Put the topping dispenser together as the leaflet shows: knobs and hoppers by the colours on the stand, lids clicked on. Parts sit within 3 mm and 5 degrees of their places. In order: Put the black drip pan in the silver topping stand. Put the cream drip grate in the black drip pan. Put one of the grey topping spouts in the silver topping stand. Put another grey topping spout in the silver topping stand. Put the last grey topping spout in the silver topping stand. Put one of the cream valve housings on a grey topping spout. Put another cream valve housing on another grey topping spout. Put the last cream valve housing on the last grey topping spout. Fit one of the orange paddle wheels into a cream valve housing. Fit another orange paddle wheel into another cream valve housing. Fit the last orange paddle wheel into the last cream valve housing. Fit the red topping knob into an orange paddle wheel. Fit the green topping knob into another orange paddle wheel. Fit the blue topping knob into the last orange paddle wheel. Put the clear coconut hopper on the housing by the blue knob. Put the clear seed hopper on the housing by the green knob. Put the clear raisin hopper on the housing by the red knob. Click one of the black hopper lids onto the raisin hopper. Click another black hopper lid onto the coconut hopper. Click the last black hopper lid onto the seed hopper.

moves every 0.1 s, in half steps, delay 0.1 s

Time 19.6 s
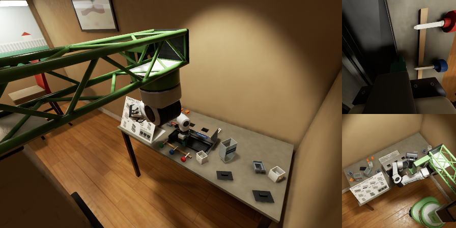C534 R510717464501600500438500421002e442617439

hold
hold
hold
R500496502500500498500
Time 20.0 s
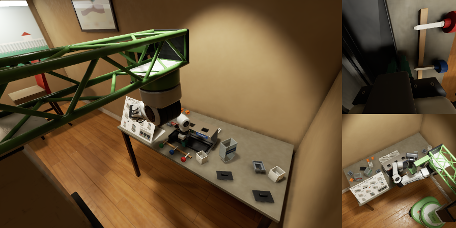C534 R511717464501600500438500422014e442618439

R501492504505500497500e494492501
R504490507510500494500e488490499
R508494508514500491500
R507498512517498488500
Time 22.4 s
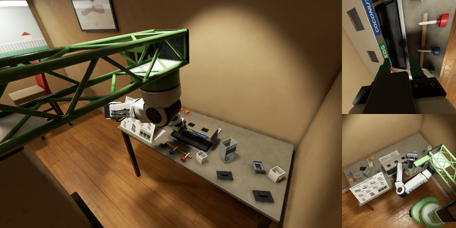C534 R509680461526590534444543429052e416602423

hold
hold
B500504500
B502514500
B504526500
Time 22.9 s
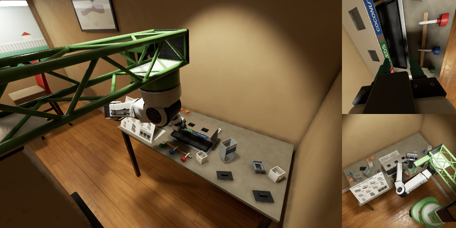C534 R508680462526591534444543429052e414602425

R498500501 B506536500
B507540500
B506538500
B505531500
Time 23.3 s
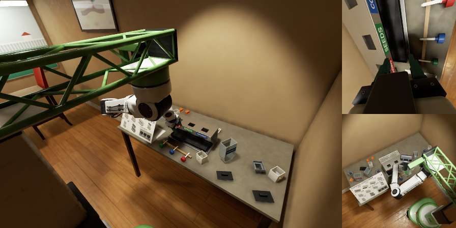C534 R498680473526591534444543429052e406602434

B503519500
hold
hold
hold
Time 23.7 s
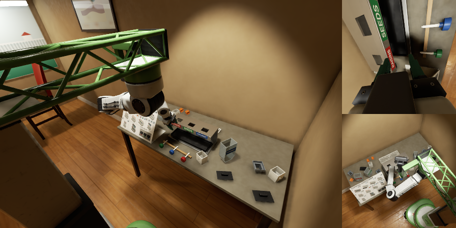C534 R492680479526591533444542429052e400602441

hold
hold
hold
R526490512499510504500
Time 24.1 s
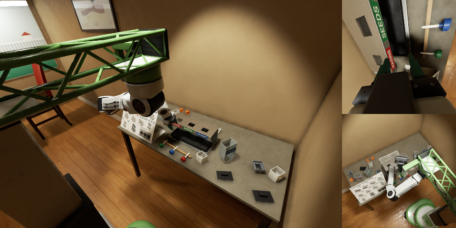C534 R492680479526591533444542429052e399602441

R554482525498524508500
R580474537499534512500
R594468547500542516500
R604462549500546516500
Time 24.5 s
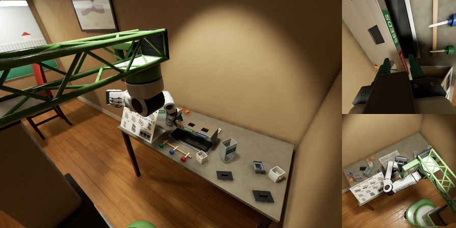C534 R507675486525593527426536443052e414596459

R605462551500546516500
R603464553503544515500
R602468557505546515500
R597472566507546514500
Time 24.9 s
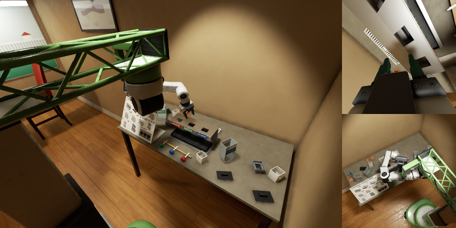C534 R529668498521596520408527472052e438587475

R593480575509548514500
R582498581511548515500
R571518582513550513500
R552552568515552514500e579528504
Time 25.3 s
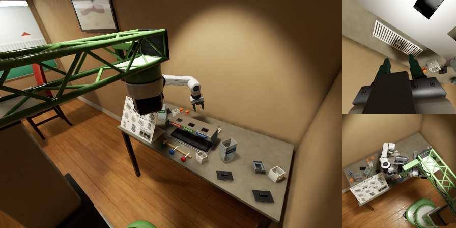C534 R547667514518596520402517508052e460587481

R534584547516554512500e563544496
R516608526516552510500e544556490
R504618511517546508500e526564484
R498614501515542506500e519562482
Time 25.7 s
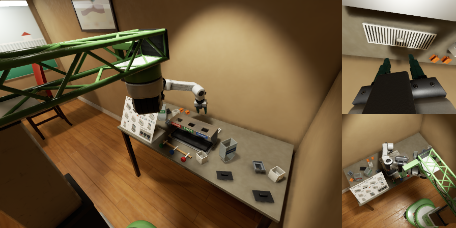C534 R552687521518596523411507544052e471597479

R496602499514536503500e515556481
R496574501512526503500
R498548500508518502500
R498522500504510501500
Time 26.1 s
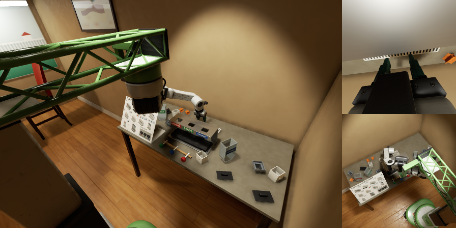C534 R552702521521594526421501561052e474605476

hold
R498500500
hold
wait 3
R503516505
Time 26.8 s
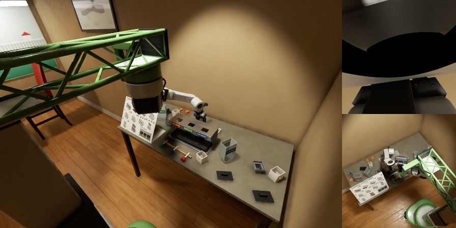C534 R552704521522594526423500563052e475607475

R508534510
R512544511
R512544511
R508536510
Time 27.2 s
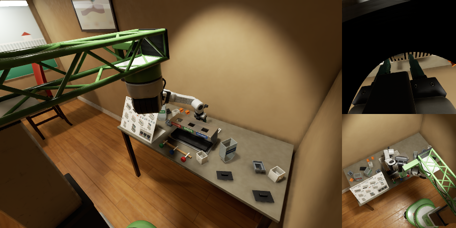C534 R554711523522594526423500563052e481614472

R506524508
R503512505
hold
hold
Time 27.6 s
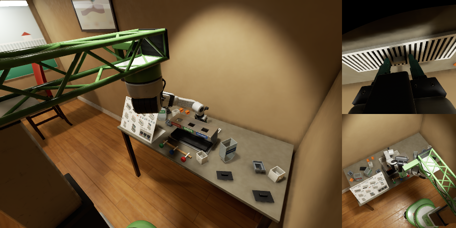C534 R555716524522594526423500563052e484617470

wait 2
R500498498500500500470
hold
R500500500
hold
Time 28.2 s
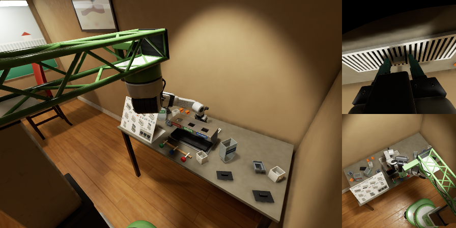C534 R555716524522594526423500563052e484617470

hold
hold
hold
hold
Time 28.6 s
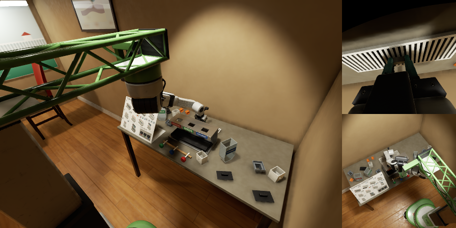C534 R555716524522594526423500563031e484617470

R498484500
R498456500
R500422502e466446531
R502396500500498500500e463428536
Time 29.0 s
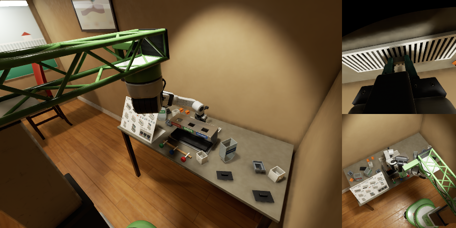C534 R555710524522594527423500563031e480611474

R500382500e461422534
R498376500e463422528
R499376498e466422523
R497378495e469422519
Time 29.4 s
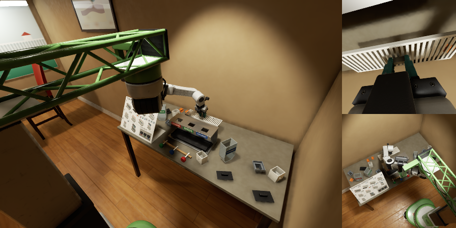C534 R555686525521594527422500563031e472595480

R486386480500498500500
R467402457
R448434434e417468497
R436474415e407508486
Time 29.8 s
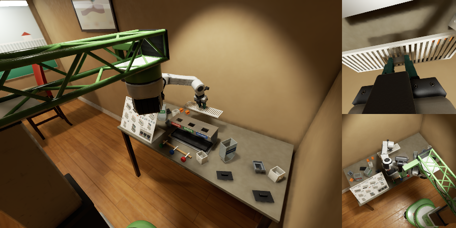C534 R551666520521594527422500562031e464583482

R432506406e409532478
R434526404e424534476
R441540412500498500500e440528478
R451546421
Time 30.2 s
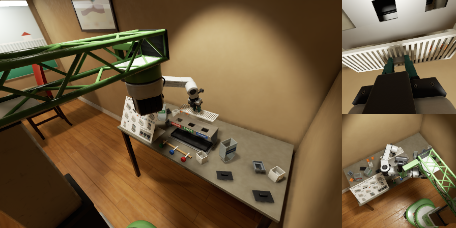C534 R536666499521594528421500562031e443588477

R463540438
R475528457
R485516476
R493506488
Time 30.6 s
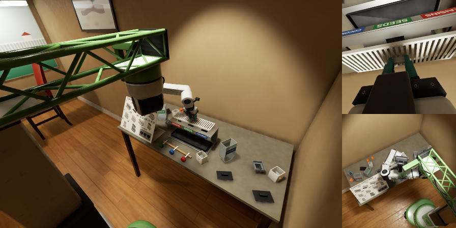C534 R529673488521594528421500561031e438592474

hold
hold
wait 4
R500502500
R500506500
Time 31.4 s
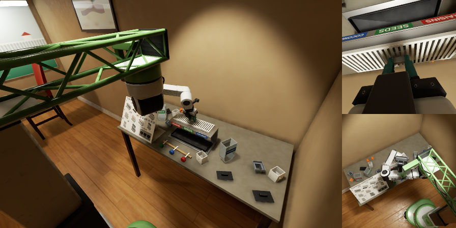C534 R528674487521594528421500561031e438592474

R500510500
R500510500498500500500
R500510500
R498508500
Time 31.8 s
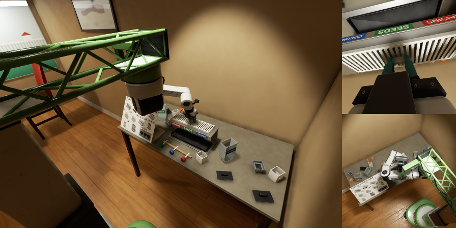C534 R528676487521594527421500561031e438594474

hold
R500502498
hold
R500498500
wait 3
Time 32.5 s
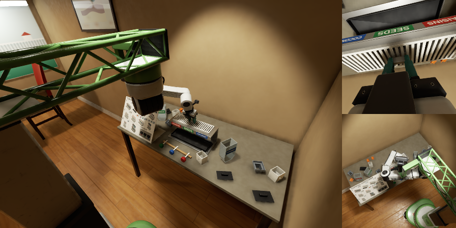C534 R528677487521594527421500561031e438594474

hold
hold
R500500498500500500513
hold
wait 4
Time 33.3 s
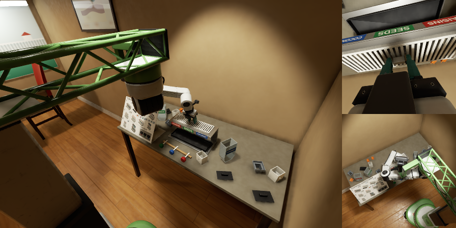C534 R528677487521594527421500561044e438594474

hold
R500498500505500497500
R500496500512500491500
R500494500522500485500
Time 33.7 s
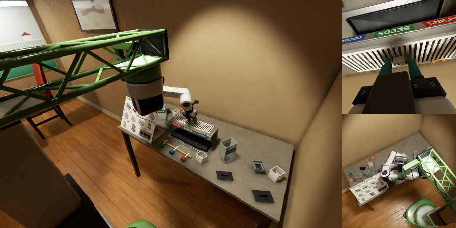C534 R528677487524592530421500561044e436595473

R500494500527500480500
R500496498530500478500
R500496500530500476500
R500498500525500479500
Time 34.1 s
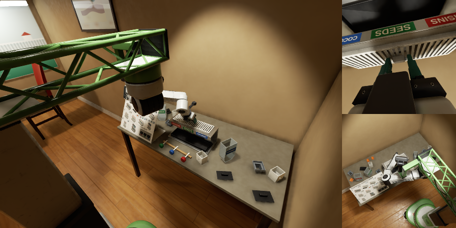C534 R529676487537579548421500561044e428602466

R498498500520500484500
R500498500512500491500
R500498500
R500500498502500499500
